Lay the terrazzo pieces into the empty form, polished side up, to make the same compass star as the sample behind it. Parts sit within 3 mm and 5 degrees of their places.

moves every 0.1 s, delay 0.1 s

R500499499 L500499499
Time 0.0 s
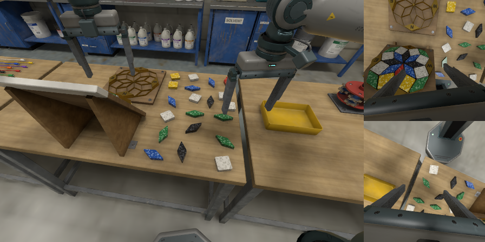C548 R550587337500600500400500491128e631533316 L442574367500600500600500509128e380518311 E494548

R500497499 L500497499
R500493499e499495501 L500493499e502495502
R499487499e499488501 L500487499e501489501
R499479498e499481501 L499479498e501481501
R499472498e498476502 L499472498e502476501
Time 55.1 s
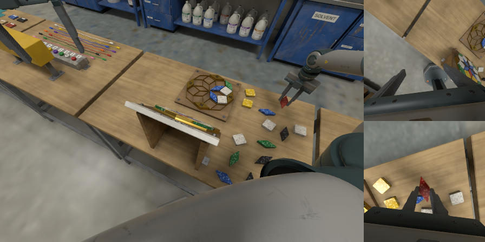C557 R637668387500600500561500421036e645559312 L411571351500600500594500533128e363515281 E480557

R425498512500499500500
R425498512
R426498512e473505533
R426498512
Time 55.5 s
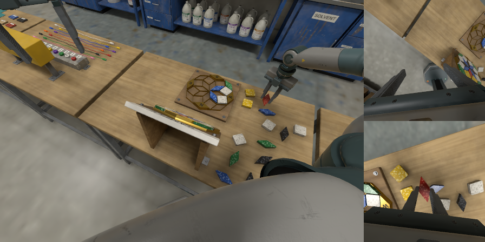C557 R614668391500600500562499422036e639561319 L411571351500600500594500533128e363515281 E480557

R426498512500499501500
R426498512
R425498512
R425498512501499500500
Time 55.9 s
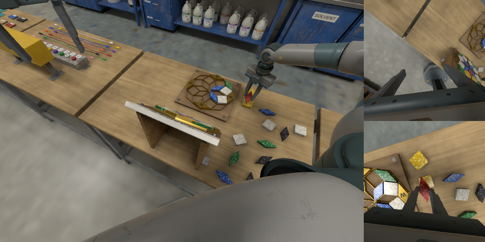C557 R594668395500600499563500422036e631563330 L411571351500600500594500533128e363515281 E480557

R425499512
R426498512e453506535
R426498512500499500500e448506535
R427498511e446506533
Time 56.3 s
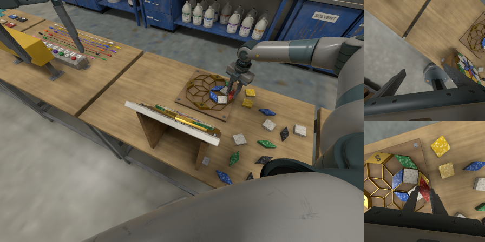C557 R568668400500600500563500423036e618565340 L411571351500600500594500533128e364514281 E480557

R432501510e447508529
R439504509
R452508507501499500500
R465509505
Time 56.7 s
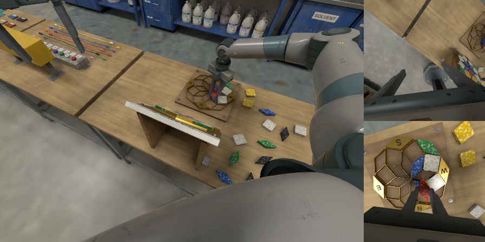C557 R546668404500600499564499423036e603567350 L411571351500600500594500533128e364514281 E480557

R479507503
hold
hold
hold
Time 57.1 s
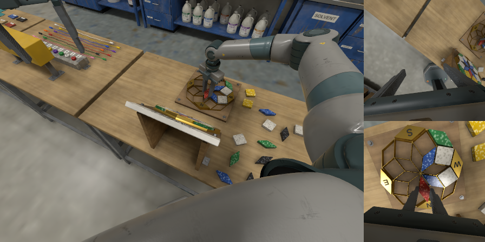C557 R537671406500600500564500424036e596570353 L411571351500600500594500533128e364514281 E480557

R500499498
hold
R500502498
R501508499
R501514499
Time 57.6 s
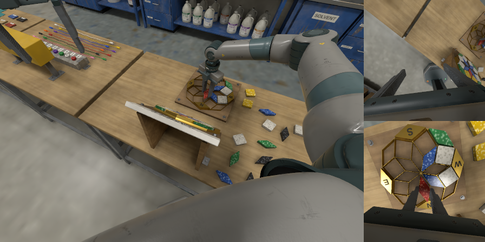C557 R537671406500600500564500424036e595570353 L411571351500600500594500533128e364514281 E480557

R501515499
R500513499
R499509499
R499506499500500500510
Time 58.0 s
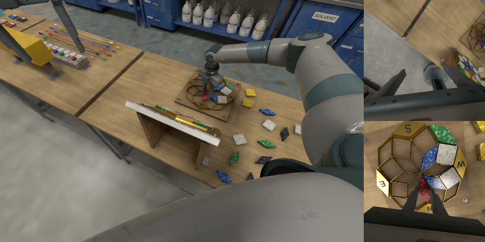C557 R538676406500600500564500424036e594572353 L411571351500600500594500533128e364514281 E480557

R499502498500500500507
R500500498
hold
R500495499
R500486499
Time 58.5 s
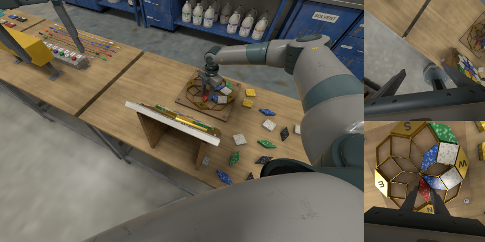C557 R537678406500600500564500424043e594573353 L411571351500600500594500533128e364514281 E480557

R503479498500499500500
R509475495500498500500
R520477489500496500527
R532481484500495500500
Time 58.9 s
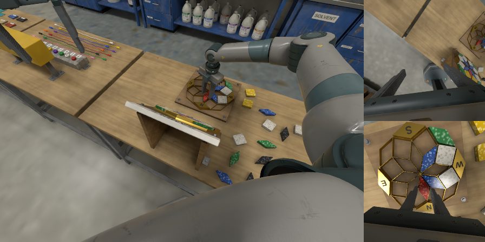C557 R538673405500600500565500424043e596571352 L411571351500600500594500533128e364514281 E480557

R545486478500494500500
R556491473500494500500
R564494470500494500500e552489470
R567496468500494500500e553487466
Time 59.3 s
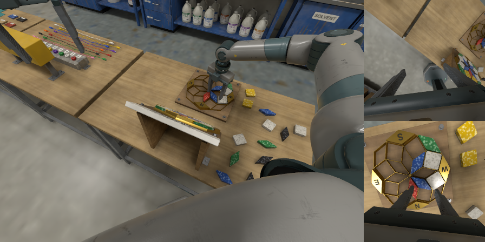C557 R550668400500600500569500428070e609567347 L411571351500600500594500533128e364514281 E480557

R568497467499494500500
R568498466499494500500
R568499467499493500500
R568499466500493500500
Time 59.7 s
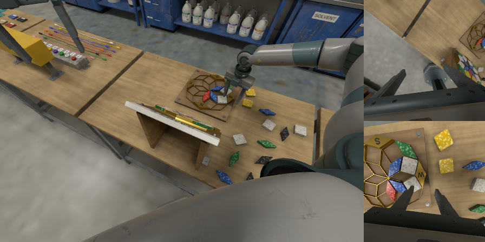C557 R568667391500600500574500432070e625563335 L411571351500600500594500533128e364514281 E480557

R568499467500493500500
R568498467500494500500
R568498467500494499500
R568498467500494499500
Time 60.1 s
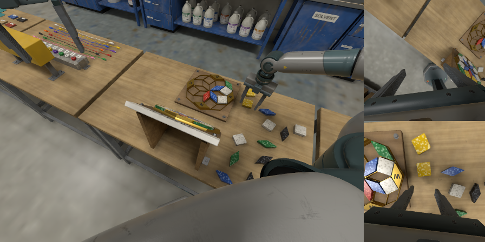C557 R592668380499600500579501439070e639560320 L411571351500600500594500533128e363514281 E480557

R568498467500494499500
R568499467500494500500
R569499467499494500500
R568499467500493500500
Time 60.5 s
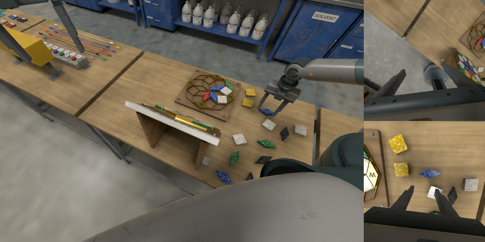C557 R614667370500600500583500444070e649557305 L411571351500600500594500533128e363515281 E480557

R568498467500493500500
R568498467500493500500
R565501469500494499500
R560506471500494499500e508495475 Le501501502
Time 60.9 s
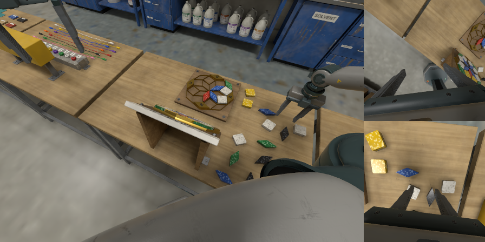C557 R635667360499600500587501450070e655553291 L411571351500600500594500533128e363515281 E480557

R549513476500494499500
R538520481500494500500
R525520487
R514514492
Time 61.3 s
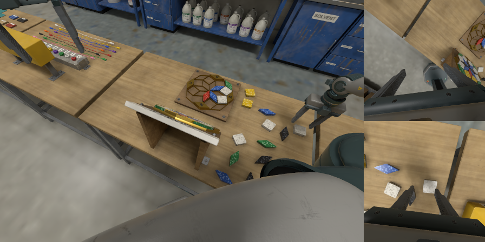C557 R652671352500600500590500456070e657552284 L411571352500600500594500533128e363515282 E480557

R506506496500499499500
hold
hold
hold
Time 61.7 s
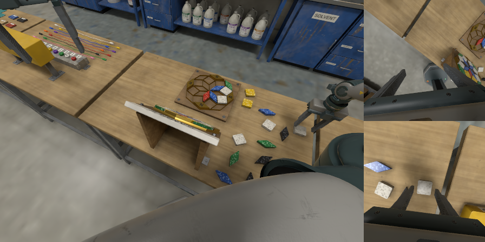C557 R656675350500600500591500458070e657552285 L411571352500600500594500533128e363515281 E480557

hold
hold
R499499499
R498499499
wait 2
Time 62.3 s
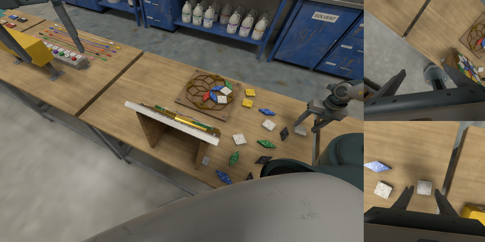C557 R656675350500600500591500458070e657552285 L411571352500600500594500533128e363515281 E480557

hold
hold
R500506499
R501513499500499500500
R501517499
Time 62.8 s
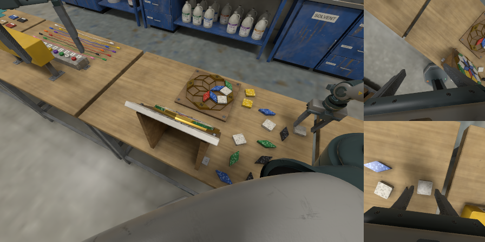C557 R656676350500600500591500458070e657552285 L411571352500600500594500533128e363515281 E480557

R501516499
R500512500
R499508499
R500504499
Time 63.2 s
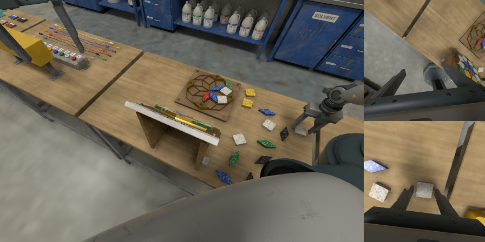C557 R656681350500600499591500459070e656554289 L411571352500600500594500533128e363515281 E480557

hold
hold
R499499499501500500460
R499499499500500500460
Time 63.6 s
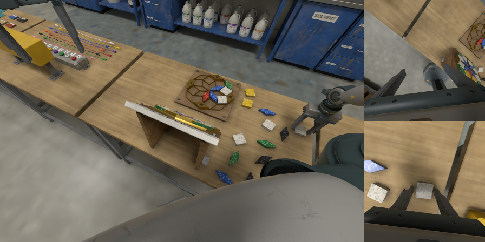C557 R656682350500600499591500459070e655554290 L411571352500600500594500533128e363515281 E480557

R499499499500500500460
R500498499500500500490
R500497499500500500490
R500490499500500500490
R498481499
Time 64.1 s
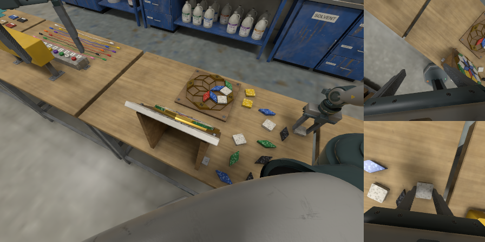C557 R656682350500600500591500459053e655554290 L411571352500600500594500533128e363515281 E480557

R494471503500502500500
R489466508500503500500
R479467518500505500500
R472472527500506500500
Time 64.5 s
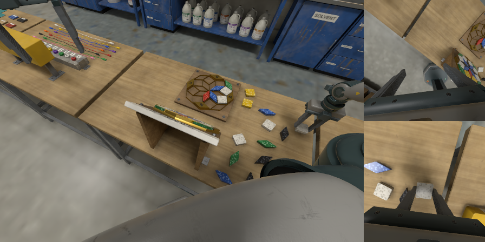C557 R655676351500600500591500458053e656552287 L410571351500600500594500533128e363515281 E480557

R462480537500507500500
R455486544500507500500
R450492548500507500500
R449495549501507500500
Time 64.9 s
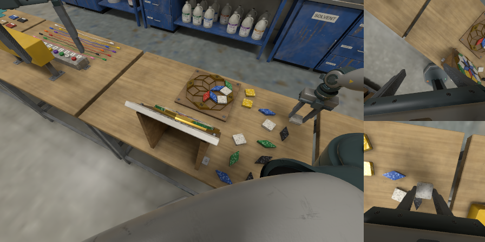C557 R647669360500600499588500452053e655553292 L410571352500600500594500533128e363515282 E480557

R449497550501507500500
R448498549501507500500e472511552
R448498549501507500500
R448498550501507500500
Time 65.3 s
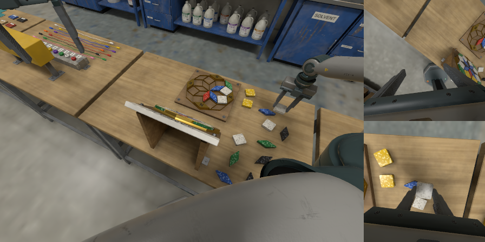C557 R629668378500600500584500445053e648558306 L411571351500600500594500533128e363515281 E480557

R449497550501507500500
R448498550500508500500
R448498549500508500500
R448498549500508500500
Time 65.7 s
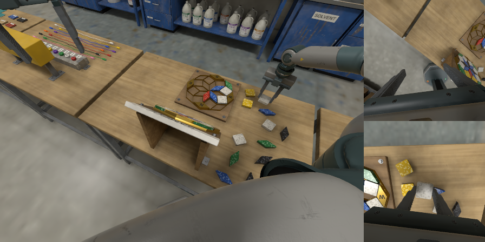C557 R616668392500600500580500439053e638561322 L411571351500600500594500533128e363515281 E480557

R448498549501507499500
R449498549501507499500e443510548
R452499545501507500500
R458501540501507500500
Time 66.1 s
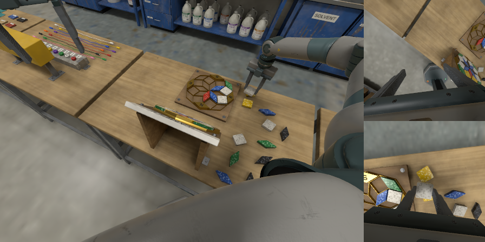C557 R598668410500600499574500432053e623564336 L411571351500600500594500533128e363515281 E480557

R467503531501506500500
R476505522501506500500
R485503513
hold
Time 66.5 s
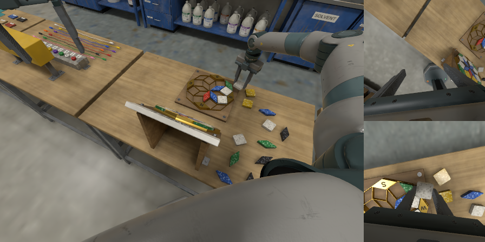C557 R587669421500600499568500427053e609567346 L411571351500600500594500533128e364515281 E480557

R497499501
hold
hold
hold
B502502500
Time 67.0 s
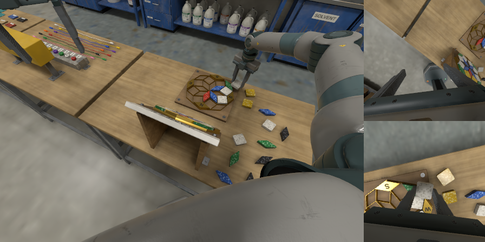C557 R585670423500600500567500426053e607568347 L411571351500600500594500533128e363515281 E480557

B509510499
B520520497
B530531495
B538538494
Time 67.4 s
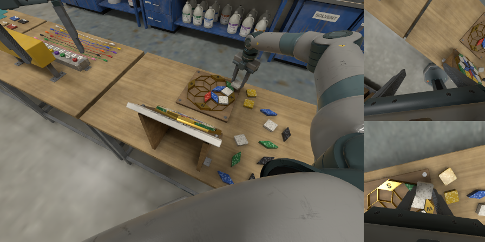C557 R583670424499600500567501426053e604568349 L410570351499600500594501533128e361515282 E480557

B543544494
B545546494
B543545494
B539540494
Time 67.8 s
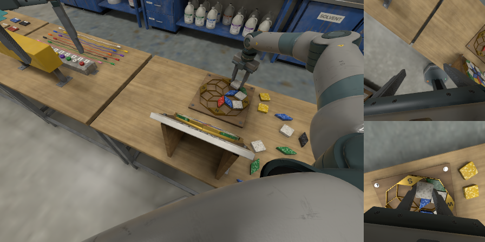C557 R584670423500600500567500426053e607568347 L410572351500600499594500533128e364515280 E480557

B533533496
B524524497
B514514498
hold
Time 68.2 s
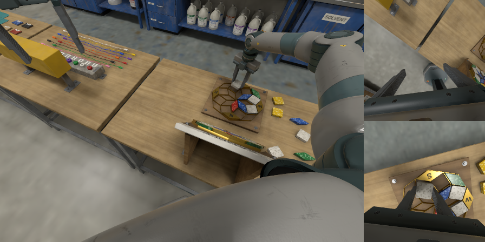C557 R586670423500600500567500426053e608568346 L411571351500600500594500533128e365514280 E480557

hold
hold
hold
hold
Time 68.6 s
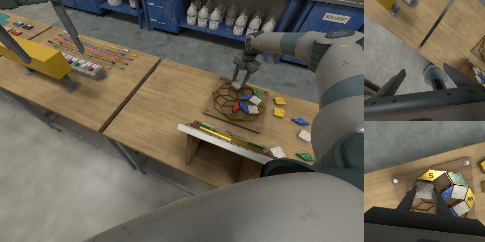C557 R585670423500600500567500426053e607568347 L411570351500600500594500533128e363514281 E480557

hold
hold
hold
hold
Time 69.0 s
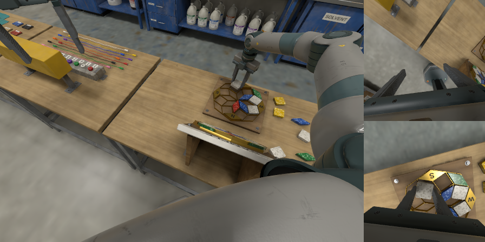C557 R585670423500600500567500426053e607568347 L411571351500600499594500533128e364515280 E480557

hold
hold
hold
hold
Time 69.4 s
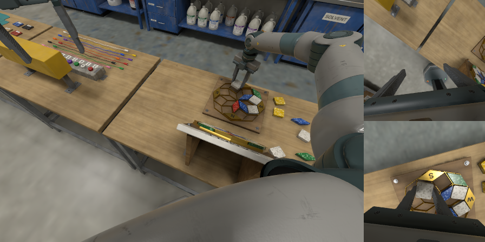C557 R585670423500600500567500426053e606568347 L411571351500600500594500533128e363515281 E480557

R498498500
R498499501
R498505501
R499513500
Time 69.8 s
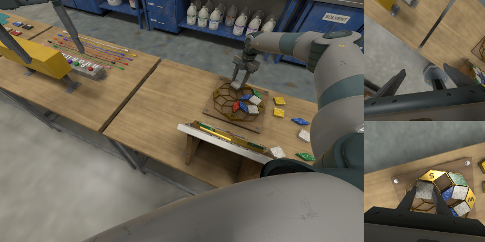C557 R585670424500600500567500426053e606568348 L411571351500600500594500533128e364515281 E480557

R499517499
R500517499
R500513498
R499509498500499500510
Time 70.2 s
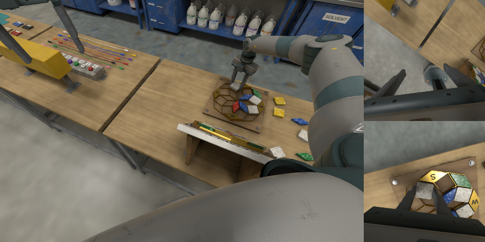C557 R584675424500600500567500426053e604572348 L411571351500600500594500533128e364515281 E480557

R499504498500499500507
R499501498
R500492498
R501483498
